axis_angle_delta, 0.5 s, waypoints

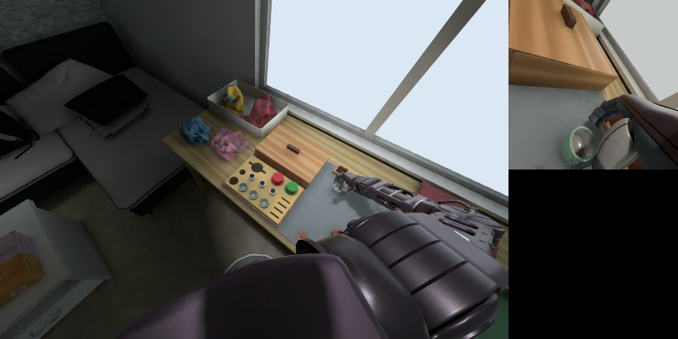R 313 -529 800, 0 0 -100, 94 -35 0, 58, tips 13 4 104, 20 75 106, 6 75 105, -8 34 56, -18 33 50. Base. Head -21 57. Camera 115 -28 1510, 51 -19 -84, -35 -94 0

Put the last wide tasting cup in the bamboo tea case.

position: 0.0 0.0 -1.3; rotation: 0.32 -0.21 0.92 0.1; gripper: 5.8; thumb: 0.0 0.0 0.0; index: 0.0 0.0 0.0; ring: 0.0 0.0 0.0; little: 0.0 0.0 0.0
head: 0.1 0.0
